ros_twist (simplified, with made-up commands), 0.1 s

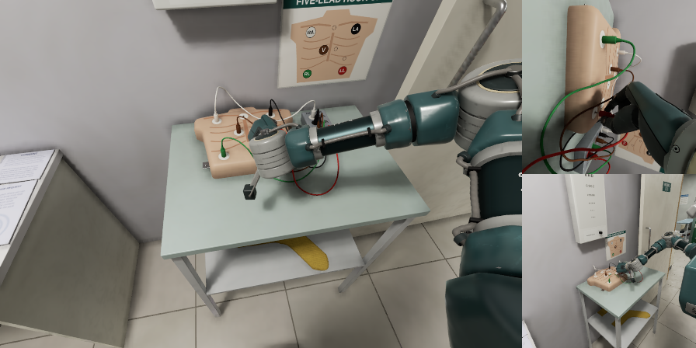R 601 -141 80, 47 -63 -63, 80 59 1, 1, tips 15 36 125, 16 58 126, 6 45 63, -11 43 56, -22 42 51. Base. Head -10 50. Camera 129 -16 528, 63 -11 -77, -17 -99 0

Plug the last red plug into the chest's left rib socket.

twist: {linear: {x: -0.004, y: -0.002, z: -0.011}, angular: {x: 0.00, y: 0.00, z: 0.00}}
gripper: {position: 0.000}
thumb: {thumb_x: 0.005, thumb_y: 0.060, thumb_z: -0.029}
index: {index_x: 0.012, index_y: -0.057, index_z: -0.033}
middle: {middle_x: 0.000, middle_y: 0.000, middle_z: 0.000}
ring: {ring_x: 0.000, ring_y: 0.000, ring_z: 0.000}
little: {little_x: 0.000, little_y: 0.000, little_z: 0.000}
cmd_vel: {linear: {x: 0.000, y: 0.000}, angular: {z: 0.00}}
head: {pan: 0.00, tilt: 0.00}
